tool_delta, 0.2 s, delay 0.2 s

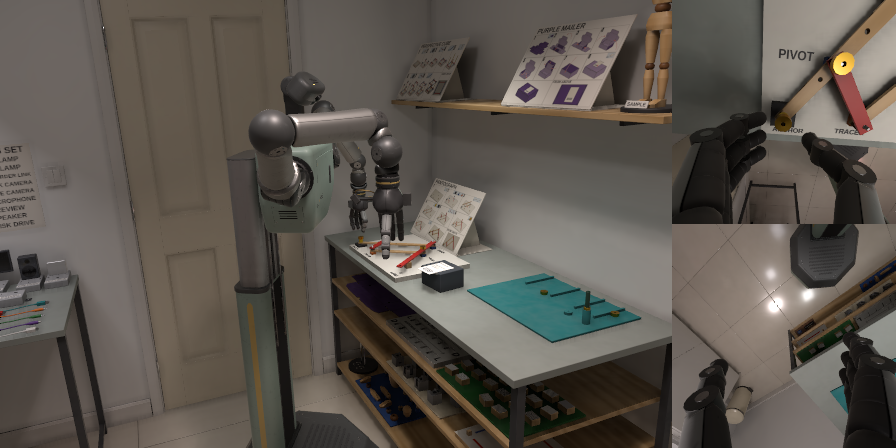R 113 426 1313, 0 100 -1, 21 1 98, 126, tips 0 -75 145, 23 74 147, 0 74 147, -23 74 147. L 75 690 2389, 0 100 -1, 36 -1 -93, 40, tips 0 30 145, 23 -28 146, 0 -28 147, -23 -28 146. Base. Camera 800, -1 27 96, 100 5 0

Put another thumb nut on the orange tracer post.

R503501499 L499498500500500500501t500500500i500500500m500500500r500499500 B509495489
